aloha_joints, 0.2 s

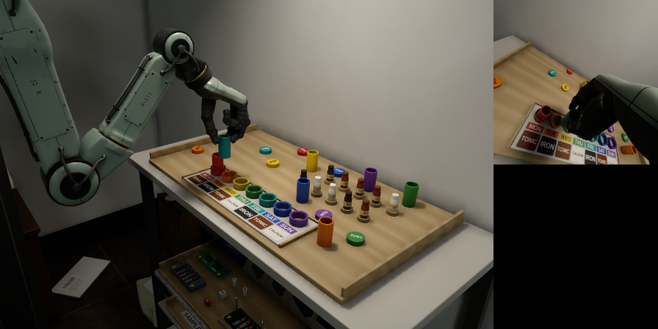R joints -34 1 139 -2 -103 4, 419 239 149, -1 1 -100, 88 48 0, 22, tips 18 34 148, 31 74 150, 7 75 149, -13 50 71. Torso joints 613. Base. Camera 485 -733 528, -1 90 -43, 100 1 0
[-0.586, 0.014, 2.433, -0.043, -1.806, 0.062, 0.19, 0.018, 0.034, 0.148, 0.031, 0.074, 0.150, 0.007, 0.075, 0.149, -0.013, 0.050, 0.071, 0.613, 0.000, 0.000, 0.000]

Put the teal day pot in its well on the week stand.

[-0.427, 0.038, 2.400, 0.047, -1.794, -0.048, 0.06, 0.021, 0.049, 0.144, 0.029, 0.065, 0.147, 0.007, 0.070, 0.147, -0.013, 0.051, 0.068, 0.613, 0.000, 0.000, 0.000]
